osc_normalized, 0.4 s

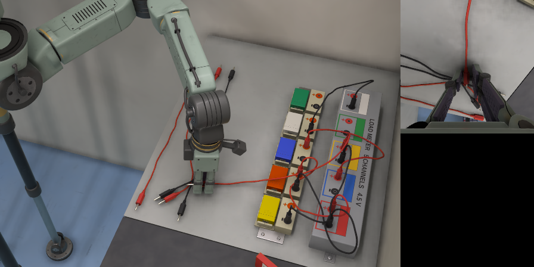R 637 -131 19, -5 0 -100, 1 -100 0, 22. Base. Camera 621 -873 1084, 1 64 -77, 100 -2 -1

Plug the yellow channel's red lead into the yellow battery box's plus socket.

[-0.002, -0.002, -0.005, -0.003, 0.011, -0.001, 0.84, 0.000, 0.000, 0.000]
